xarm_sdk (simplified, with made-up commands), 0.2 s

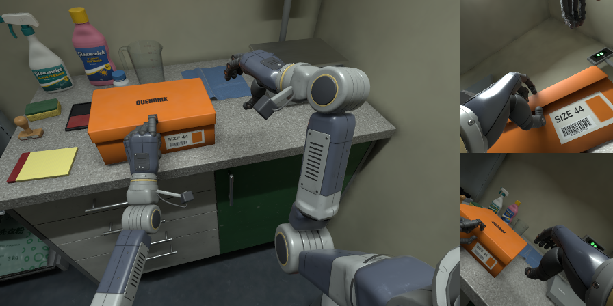R 576 -156 224, 55 22 -81, 75 31 59, 60, tips 15 9 124, 21 84 126, 4 84 125, -12 85 122, -27 87 109. L 642 46 108, 98 -20 -8, -7 3 -100, 18, tips 17 -23 107, 20 -68 109, 6 -45 63, -10 -43 56, -22 -42 51. Camera 112 -20 522, 67 -17 -72, -24 -97 0
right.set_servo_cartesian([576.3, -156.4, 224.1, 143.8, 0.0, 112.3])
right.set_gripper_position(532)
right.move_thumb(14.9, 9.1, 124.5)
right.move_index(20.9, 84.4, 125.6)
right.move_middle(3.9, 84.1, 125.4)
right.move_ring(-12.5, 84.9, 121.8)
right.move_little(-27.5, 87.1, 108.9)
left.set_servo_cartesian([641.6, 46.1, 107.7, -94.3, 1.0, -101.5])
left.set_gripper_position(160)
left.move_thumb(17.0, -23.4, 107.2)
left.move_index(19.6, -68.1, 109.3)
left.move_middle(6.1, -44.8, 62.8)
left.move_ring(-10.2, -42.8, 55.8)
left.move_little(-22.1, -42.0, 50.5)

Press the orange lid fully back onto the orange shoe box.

right.set_servo_cartesian([576.6, -156.1, 224.0, 143.9, 0.0, 112.3])
right.move_thumb(14.8, 9.6, 124.6)
right.move_index(20.8, 84.6, 125.6)
right.move_middle(3.9, 84.3, 125.4)
right.move_ring(-12.5, 84.7, 121.9)
right.move_little(-27.4, 87.2, 108.8)
left.set_servo_cartesian([641.8, 46.1, 106.0, -94.2, 1.2, -101.6])
left.set_gripper_position(31)
left.move_thumb(16.2, -39.2, 99.3)
left.move_index(20.9, -50.2, 100.1)
left.move_middle(6.1, -44.9, 62.8)
left.move_ring(-10.6, -42.3, 55.7)
left.move_little(-21.4, -41.2, 51.3)
